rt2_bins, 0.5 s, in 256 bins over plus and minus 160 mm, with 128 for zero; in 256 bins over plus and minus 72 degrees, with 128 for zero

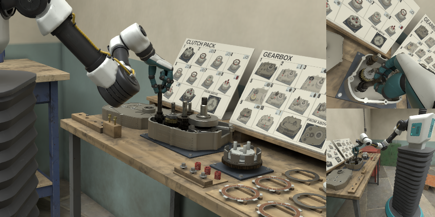R 427 -505 185, 1 -3 -100, 48 -88 3, 7, tips 14 33 124, 25 55 125, 6 55 125, -10 43 56, -22 42 51. Base. Camera -1330 -588 534, 97 4 -23, 5 -100 3

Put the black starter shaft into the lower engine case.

0 127 129 122 128 128 128 255 128 128 128 128 128 128 128 128 128 128 128 128 128 128 128 128 128 128
